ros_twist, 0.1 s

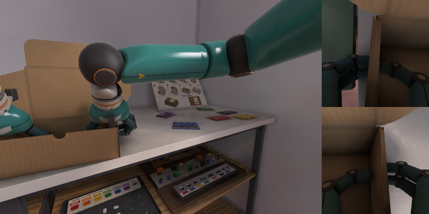R 580 -104 805, 63 -13 -77, -12 -99 8, 12, tips 0 -13 125, 12 17 128, -12 16 128. L 610 101 795, 61 -4 -79, -10 -99 -3, 4, tips 0 10 127, 12 -12 130, -12 -12 130. Base. Camera 174 -45 955, 86 -47 -18, -48 -88 0

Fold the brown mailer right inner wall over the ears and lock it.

right_twist: {linear: {x: -0.009, y: -0.001, z: -0.009}, angular: {x: 0.10, y: 0.01, z: -0.01}}
right_gripper: {position: 0.000}
right_thumb: {thumb_x: 0.000, thumb_y: 0.021, thumb_z: -0.003}
right_index: {index_x: 0.000, index_y: -0.019, index_z: 0.010}
right_middle: {middle_x: 0.000, middle_y: 0.000, middle_z: 0.000}
left_twist: {linear: {x: 0.000, y: 0.000, z: 0.000}, angular: {x: 0.00, y: 0.00, z: 0.00}}
left_gripper: {position: 0.000}
left_thumb: {thumb_x: 0.000, thumb_y: 0.000, thumb_z: 0.000}
left_index: {index_x: 0.000, index_y: 0.000, index_z: 0.000}
left_middle: {middle_x: 0.000, middle_y: 0.000, middle_z: 0.000}
cmd_vel: {linear: {x: 0.000, y: 0.000}, angular: {z: 0.00}}
